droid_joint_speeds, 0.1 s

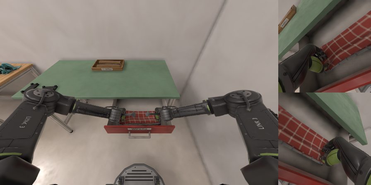R joints 80 33 -123 102 31 -55 103, 467 -136 770, -8 1 -100, 100 -1 -8, 15, tips 15 32 124, 21 61 126, 3 63 125, -13 62 122, -29 66 110. L joints 80 30 -124 102 32 -56 103, 465 118 769, -9 0 -100, -100 0 9, 15, tips 15 -32 124, 21 -63 126, 4 -62 125, -13 -64 122, -28 -66 110. Torso joints 447. Base. Head 0 45. Camera 105 0 1418, 70 0 -71, 0 -100 0

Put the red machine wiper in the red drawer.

[0.00, 0.00, 0.00, 0.00, 0.00, 0.00, 0.00, 0.71, 0.000, 0.000, 0.000, 0.000, 0.000, 0.000, 0.011, 0.014, 0.001, 0.000, 0.022, 0.000, 0.000, 0.000, 0.000, 0.00, 0.00, 0.00, 0.00, 0.00, 0.00, 0.00, 0.68, 0.000, 0.000, 0.000, 0.000, 0.000, 0.000, -0.001, -0.014, 0.003, 0.000, 0.000, 0.000, 0.000, 0.000, 0.000, 0.000, 0.000, 0.000, 0.00, 0.00, 0.00]
